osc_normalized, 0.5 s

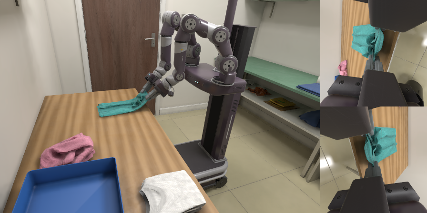R 459 -52 848, 70 19 -69, 70 0 72, 5. L 458 47 849, 73 -20 -66, -67 0 -74, 7. Base. Camera 796 1029 1326, -35 -82 -45, -93 36 5

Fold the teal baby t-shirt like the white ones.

[0.171, 0.010, 0.212, -0.034, 0.301, -0.025, 1.00, 0.181, 0.023, 0.214, 0.046, 0.328, 0.025, 0.88, 0.000, 0.000, 0.000]
